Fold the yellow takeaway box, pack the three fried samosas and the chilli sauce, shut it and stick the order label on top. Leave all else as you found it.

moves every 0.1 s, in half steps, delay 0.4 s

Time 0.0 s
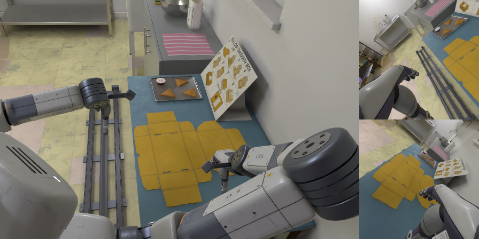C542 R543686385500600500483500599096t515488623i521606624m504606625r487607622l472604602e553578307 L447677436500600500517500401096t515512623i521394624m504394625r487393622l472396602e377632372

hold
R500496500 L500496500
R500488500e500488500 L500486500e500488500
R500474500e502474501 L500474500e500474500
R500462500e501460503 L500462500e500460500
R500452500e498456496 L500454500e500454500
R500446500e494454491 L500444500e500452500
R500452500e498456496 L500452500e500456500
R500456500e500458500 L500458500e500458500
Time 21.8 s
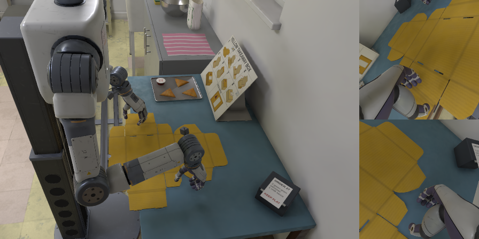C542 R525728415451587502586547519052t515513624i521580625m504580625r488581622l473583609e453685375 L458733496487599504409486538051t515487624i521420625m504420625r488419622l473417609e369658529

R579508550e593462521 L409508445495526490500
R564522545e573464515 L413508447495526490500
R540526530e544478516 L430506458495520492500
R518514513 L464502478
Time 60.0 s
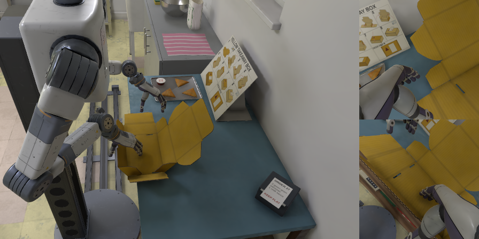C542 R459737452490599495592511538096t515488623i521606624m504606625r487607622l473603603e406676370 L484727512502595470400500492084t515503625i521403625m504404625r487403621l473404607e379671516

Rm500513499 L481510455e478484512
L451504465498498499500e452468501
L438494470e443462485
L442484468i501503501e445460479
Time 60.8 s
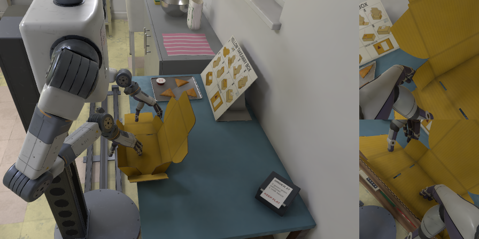C542 R458737453490599495592511538096t515488623i521606624m503606625r487607622l473603603e406676370 L477731499503595469400500491088t515505624i520401625m504402625r487401621l473401605e372666514

Rm501514498 L513508435e516516486
L525514442e527526491
L522512464e521520497
L510504495e510506514
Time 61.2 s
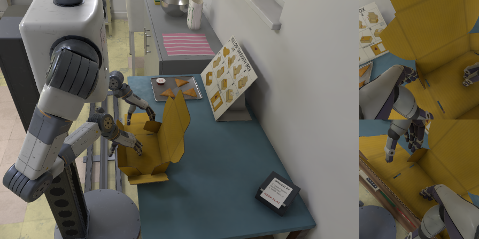C542 R458737453490599495592511538096t515488623i521606624m504606626r487607622l473603603e406676370 L472729487503595469400500491088t515505624i521402625m504402625r487401621l473401605e368662512

L495498542i500499500e499490558
L485494583
Rm501514497 L476496601
L472500596
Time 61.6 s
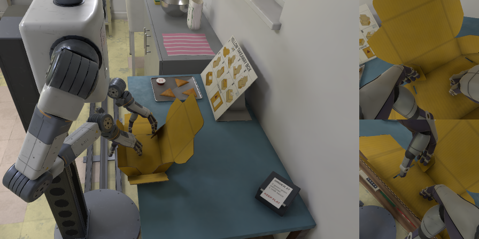C542 R459737452490599496592511538096t515488623i521606624m504606626r487607622l473603603e406676370 L475731479503595469400500491087t515505624i522403625m504402625r487401621l473401605e372666511

L472504574494490498500i500499500
L471506553489480498500
L470508536485472498500
L470508526483470497500
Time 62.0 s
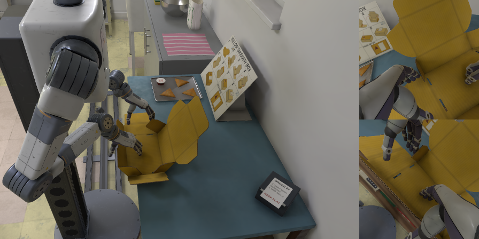C542 R458737453490599495592511538096t515488623i521606624m504606625r487607622l473603603e406676370 L470730497503595469400500491087t515505624i521402625m504402625r487401621l473401605e369658531

Rm501514498 L464510520483472497500
L460512508485476498500
L468514473491486499500
L483514444
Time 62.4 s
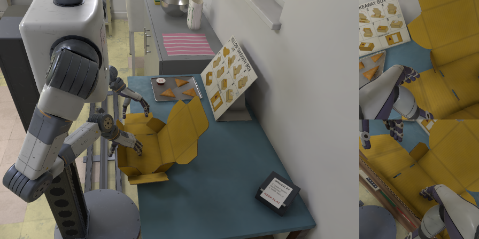C542 R458737452490599495592511538096t515488623i521606624m504607625r487607622l473603603e406676370 L464731505512591461404501474088t515505624i521401625m504402625r487401621l473401605e363650531

L517510451
L547504478
L564494493t501499501
Rm500513499 L564488493
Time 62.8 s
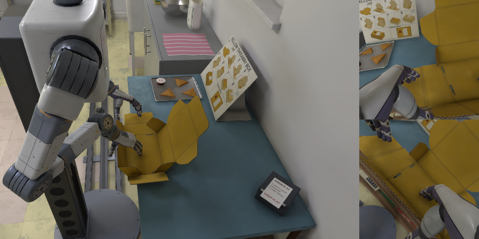C542 R458737452490599495592511538096t515488623i521606624m504607625r487607622l473603603e406676370 L457733501518588456407500463088t515505624i521401625m504402625r487401621l473401605e357647522

L558486480
Rm501511499 L550488465e525536461
Rm501511499 L542492453e521530466
Rm501510499 L530498445t503499500e519522474
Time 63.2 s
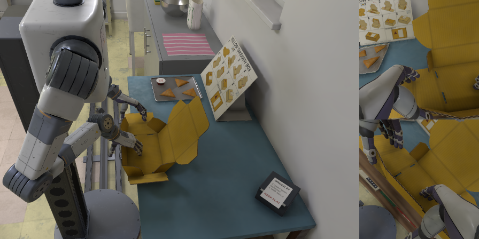C542 R459737453490599495592511538096t515488623i521606624m504608625r487607622l473603603e406676370 L467732497517588456407500463089t514506624i521401625m504402625r487401621l473401605e362655517

L515506443t503498500e510514476
Rm501509499 L504510446e504508474
L499508464t503500500i500501500e501502484
Rm501509499 Li500501500e500500496
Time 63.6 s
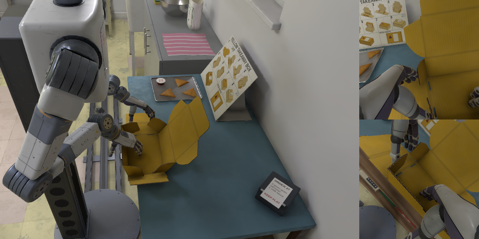C542 R458737452490599495592511538096t515488623i521606624m504609625r487607622l473603603e406676370 L475730488517588456407500463088t513505624i521401625m504402625r487401621l473401605e367661511

L502502497
Lt501502500
Rm501508499
Rm501507500 Lt501502500
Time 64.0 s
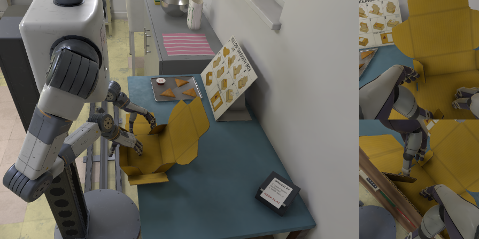C542 R459737452490599495592511538096t515488623i521606624m504609625r487607622l473603603e406676370 L475731480517588456407500463086t516503625i521402625m504402625r487401621l473401605e368662507

L503502502
Li500501501
Lt500501500
Rm501506500
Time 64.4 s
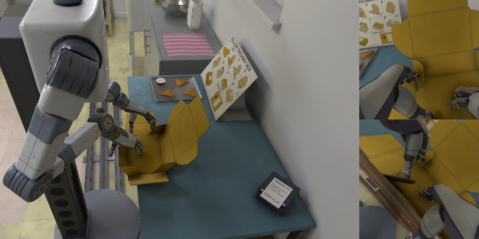C542 R459737453490599495592511538096t515488623i521606624m504608625r487607622l473603603e406676370 L475732480517588456407500463087t516504625i521401625m504402625r487401621l473401605e367662507

hold
hold
Lt499497500m500501500
Lt499492501i500502500m500502500
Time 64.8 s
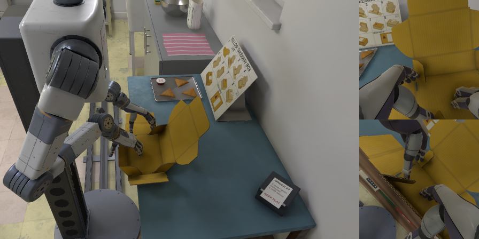C542 R459737453490599495592511538096t515488623i521606624m504608625r487607622l473603603e406676370 L475732480517588456407500463087t516505625i521402626m504402625r487401621l473401605e368662507

Rm501505500 Lt499492501
Rm501505501 Li500503500
Lt500499500i500501500
Lt500503500m500499500
Rm501505501 Lt500504499i500499500
